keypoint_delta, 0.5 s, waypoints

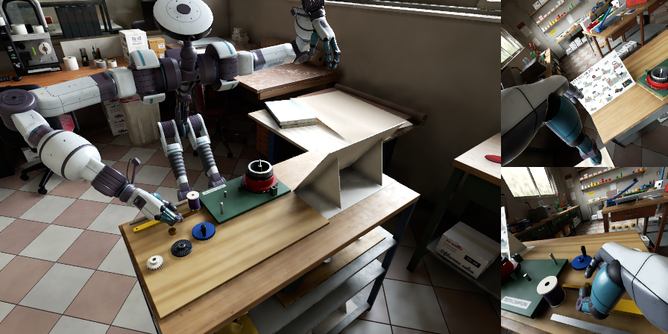R -255 707 750, 60 71 36, 54 -3 -84, 11, tips 24 36 133, 26 80 135, 9 54 93. L 305 322 1308, 0 100 0, -49 0 87, 119, tips 21 14 152, 30 -130 154, 6 -130 154. Base. Camera 746, 0 56 83, 100 0 0

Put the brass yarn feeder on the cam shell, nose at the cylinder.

R523523512503499498498499505t500500500i500500500m500500499 L500500500 B500500500
